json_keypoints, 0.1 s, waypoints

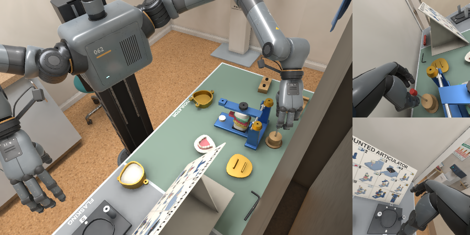R 469 -379 309, -1 0 -100, 98 -17 -1, 96, tips 17 -13 122, 29 106 123, 6 107 125, -18 107 121. L 664 264 139, 2 -4 -100, -70 71 -4, 34, tips 17 -22 124, 26 -72 125, 6 -72 124, -13 -40 67. Base. Camera 888 -260 766, -57 34 -75, 63 77 -14
{"right": {"points": [469.5, -379.6, 428.9, 411.5, -369.2, 309.4, 525.7, -389.4, 308.5], "thumb": [16.9, -12.7, 121.9], "index": [29.1, 106.0, 123.5], "middle": [5.6, 107.0, 124.6], "ring": [-18.0, 106.8, 121.1]}, "left": {"points": [661.9, 268.2, 258.7, 645.2, 282.8, 137.7, 682.7, 244.5, 139.8], "thumb": [16.7, -21.7, 123.6], "index": [25.8, -71.9, 124.8], "middle": [5.6, -71.8, 124.5], "ring": [-13.1, -40.0, 66.5]}, "base": [0.0, 0.0, 0.000]}

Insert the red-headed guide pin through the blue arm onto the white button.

{"right": {"points": [470.0, -378.9, 429.1, 412.1, -368.6, 309.5, 526.4, -388.4, 308.7], "thumb": [16.8, -12.7, 121.9]}, "left": {"points": [662.0, 268.2, 257.5, 649.1, 278.9, 136.8, 678.9, 248.4, 138.5], "thumb": [16.7, -27.6, 123.6], "index": [24.8, -66.9, 124.8], "middle": [5.6, -66.9, 124.5], "ring": [-13.1, -39.9, 67.0]}, "base": [0.0, 0.0, 0.001]}
